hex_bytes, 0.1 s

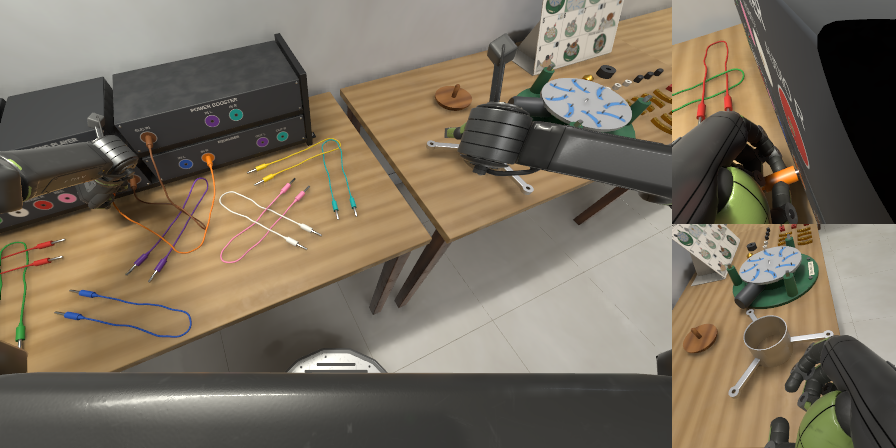R 243 371 433, -23 67 71, 97 17 16, 14, tips 17 27 106, 17 68 108, 6 44 74, -10 40 66, -22 39 59. L -573 587 459, -14 91 39, 91 -3 41, 0, tips 15 -38 104, 18 -58 108, 6 -46 63, -10 -44 55, -22 -42 50. Base. Head 0 58. Camera 640, 0 85 53, 100 0 0

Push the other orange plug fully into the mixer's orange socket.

7FE7FF7FB800800800D9B80080080080080080080080080080080080080080080080A80E8006F47E6780FFF8008008008008008008008008008008008008008008008048037FF800800
